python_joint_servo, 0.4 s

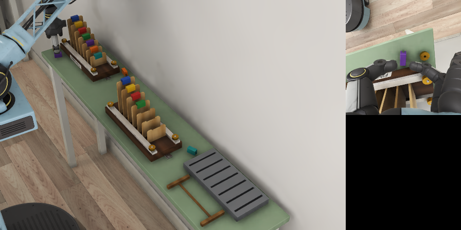R joints -23 67 53 88 -61 57 21, 484 616 45, -1 0 -100, 28 96 0, 26, tips 0 -26 158, 30 121 160, 0 24 160, -30 124 157. Torso joints 569. Base. Camera -60 -1420 1284, 40 66 -63, 86 -51 0
arm.servo_j([-0.404, 1.174, 0.917, 1.537, -1.060, 0.989, 0.359])
arm.gripper.move(0.026)
arm.move_thumb(0.000, -0.026, 0.158)
arm.move_index(0.030, 0.121, 0.160)
arm.move_middle(0.000, 0.024, 0.160)
arm.move_ring(-0.030, 0.124, 0.157)
torso.move(0.569)
base.move(0.000, 0.000, 0.000)

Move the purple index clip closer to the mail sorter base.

arm.servo_j([-0.405, 1.186, 0.911, 1.534, -1.071, 0.979, 0.358])
arm.move_thumb(0.000, -0.025, 0.158)
arm.move_index(0.030, 0.126, 0.156)
